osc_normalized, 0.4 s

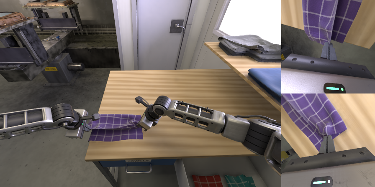R 456 4 837, 19 41 -89, 91 -42 0, 2. L 426 261 842, 31 1 -95, -95 2 -31, 2. Base. Head 0 43. Camera 123 0 1361, 73 0 -68, 0 -100 0

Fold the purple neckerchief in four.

[-0.077, 0.012, -0.073, 0.018, -0.003, 0.013, 1.00, -0.102, 0.018, -0.120, 0.007, -0.053, -0.013, 0.99, 0.000, 0.000, 0.000, 0.000, 0.000]
